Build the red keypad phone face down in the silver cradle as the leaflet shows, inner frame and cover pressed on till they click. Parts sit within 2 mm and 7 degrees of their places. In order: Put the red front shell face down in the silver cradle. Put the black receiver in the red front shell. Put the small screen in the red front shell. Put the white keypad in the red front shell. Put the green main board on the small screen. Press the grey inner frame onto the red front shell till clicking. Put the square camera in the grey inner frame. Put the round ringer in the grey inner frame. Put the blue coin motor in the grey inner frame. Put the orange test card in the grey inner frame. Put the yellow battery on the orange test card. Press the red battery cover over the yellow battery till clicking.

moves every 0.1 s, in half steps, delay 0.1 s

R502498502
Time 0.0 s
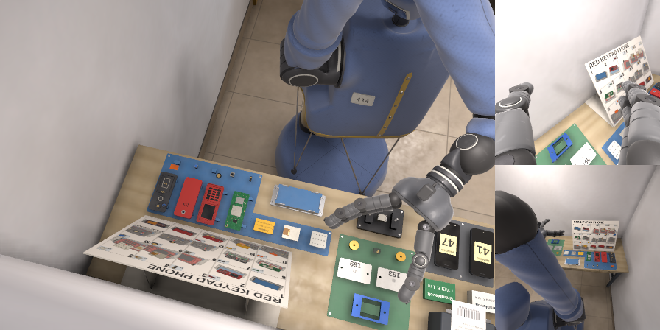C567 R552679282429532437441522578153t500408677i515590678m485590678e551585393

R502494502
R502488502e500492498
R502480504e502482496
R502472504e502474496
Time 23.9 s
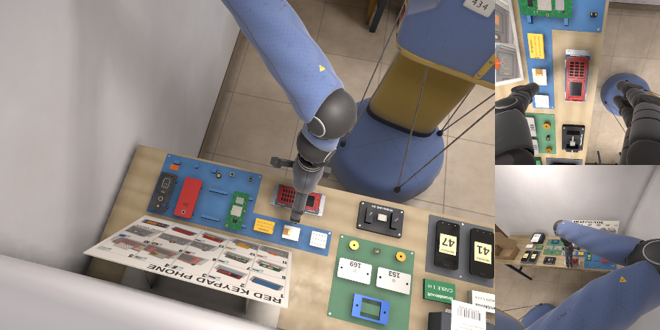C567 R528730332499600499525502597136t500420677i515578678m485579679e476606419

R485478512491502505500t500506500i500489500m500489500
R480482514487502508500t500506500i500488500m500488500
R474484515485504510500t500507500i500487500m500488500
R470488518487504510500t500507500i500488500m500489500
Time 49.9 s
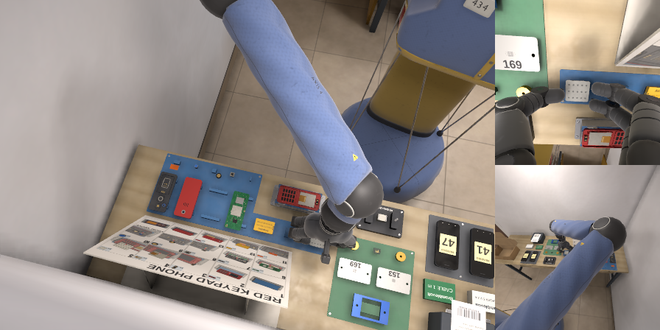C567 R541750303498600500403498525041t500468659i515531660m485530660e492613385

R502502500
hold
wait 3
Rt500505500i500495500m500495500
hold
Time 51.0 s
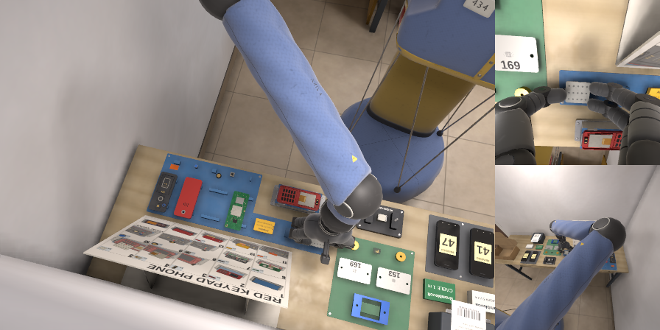C567 R540751303498600500403498525034t500471659i515527661m485527661e491614385

hold
Rt500504498i500498499m500497499
Rt500504499
hold
hold
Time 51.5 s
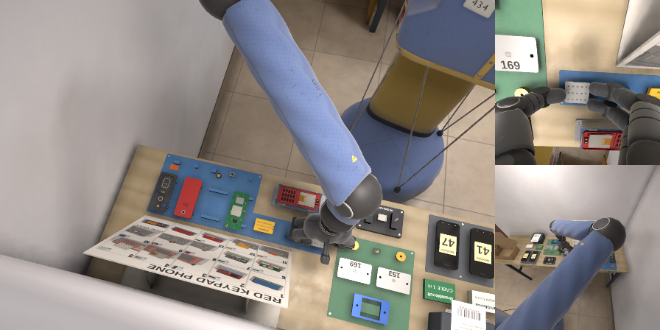C567 R540751303498600500403498525034t500470659i515527660m485527660e491614385

R502486502
R500470504
R494454517492500503500
R484446534483500508500
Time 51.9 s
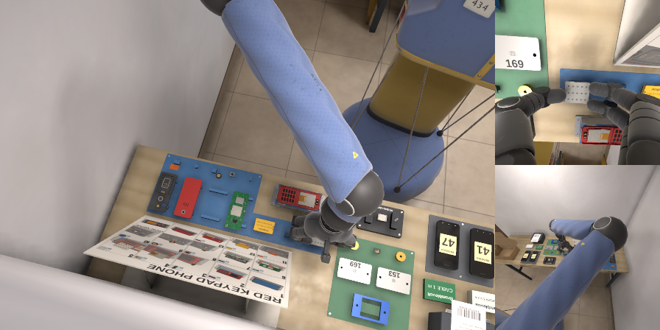C567 R540747303498600499403498525034t500470659i515527660m485527660e491613386

R468450558475500511500
R456460575473500513500e446480611
R449478584487500508500e453490602
R449494582506500501500
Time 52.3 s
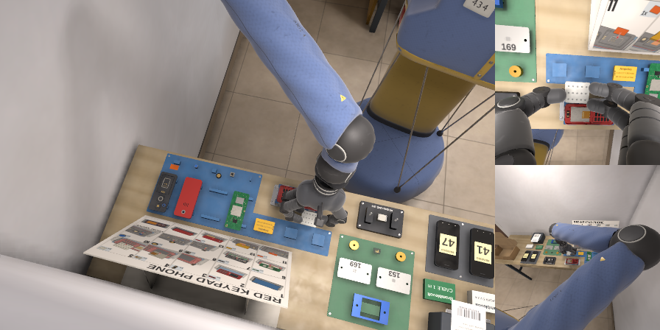C567 R532738316490598482403495525034t500470659i515527660m485527660e482607405

R452512574523500493500
R458524559529500487500
R474528537523500487500
R488526519513500494500
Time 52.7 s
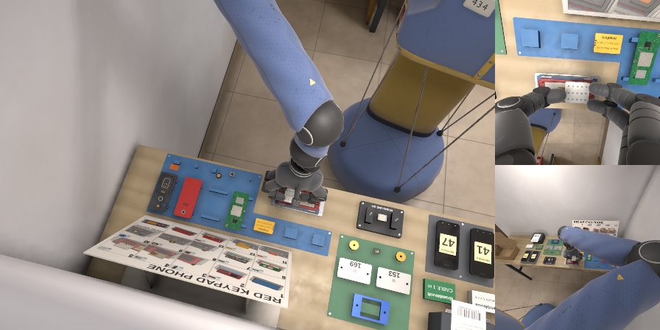C567 R522741331496600496403497525034t500470659i515527660m485527660e476608418

R499514508
R502502502502500500500
hold
hold
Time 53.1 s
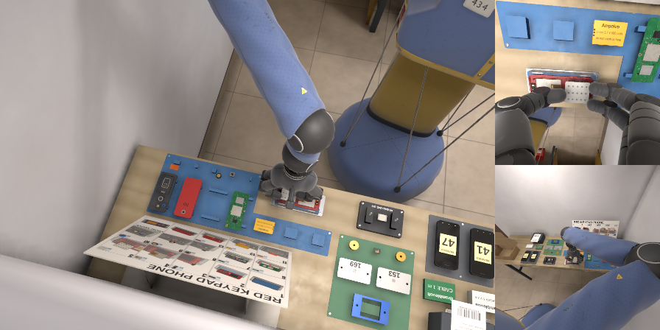C567 R521744333498600500403498524034t500470659i515527660m485527660e475611417

hold
hold
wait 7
R502500502502500500500
R502504502504500498500
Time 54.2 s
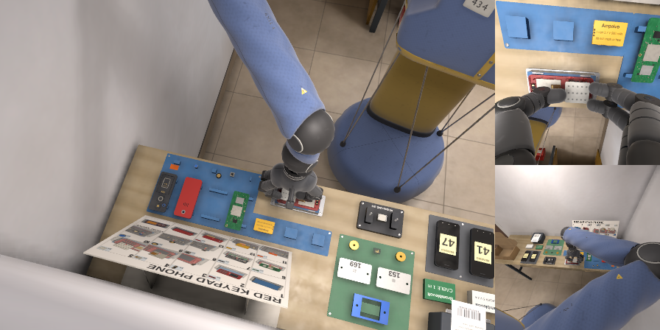C567 R521744333498600500403498524034t500470659i515527660m485527660e475611417

R502508500
R502508500
R502504502
R502502502
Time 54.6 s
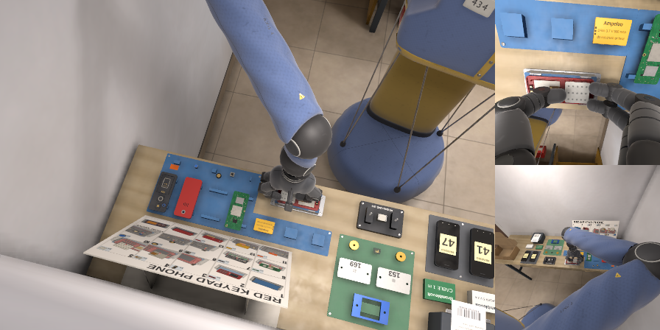C567 R521746333499600502403499524034t500470659i515527660m485527660e475612416

Re502500498
hold
hold
hold
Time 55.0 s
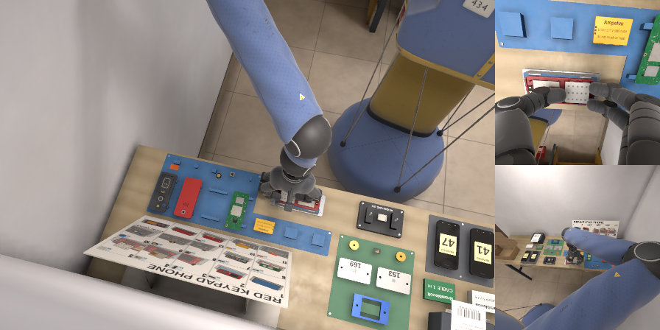C567 R521747333499600502403499524034t500470659i515527660m485527660e476611416

hold
Rt500502499i500499500m500498499
Rt500499500i500499500m500499500
Rt500498500i500502500m500502500
Rt500497500i500503500m500503500
Rm500504500
Rt500499500i500502500
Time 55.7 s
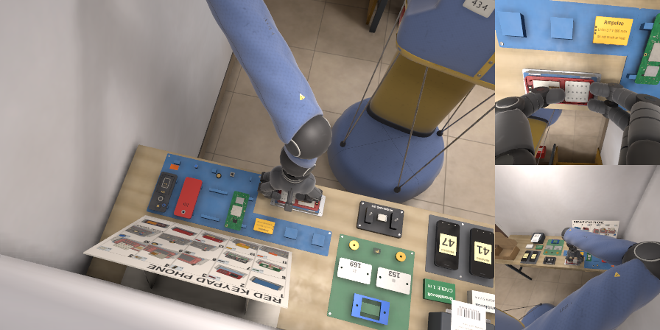C567 R521747333499600502403499524038t500468659i515529660m485529660e476611416

Rm500501500
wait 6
R502486500500502500500t500506500i500495500m500495500
R500474500498506500500
R494468499496520502500i500495500m500495500
